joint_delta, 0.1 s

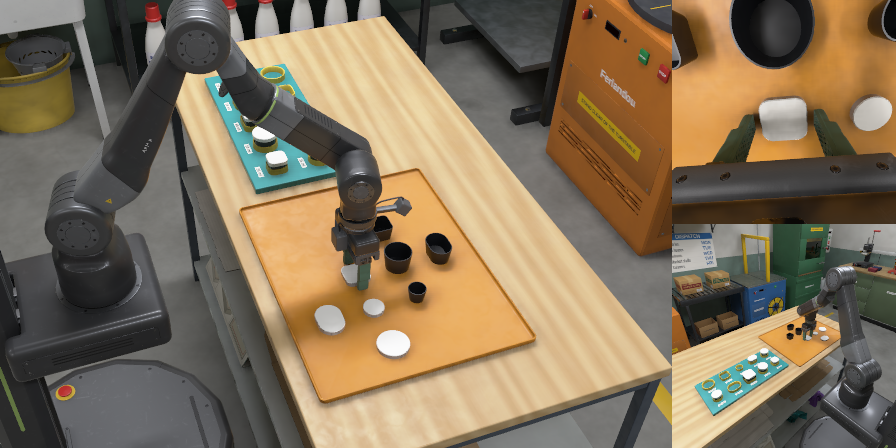R joints 15 41 87 0 52 -15, 524 -191 838, 0 0 -100, -1 -100 0, 62. Torso joints 388. Base. Camera 68 -1273 2015, 27 69 -67, 94 -35 1

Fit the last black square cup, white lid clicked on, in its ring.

R500500500500501500460 B500500500
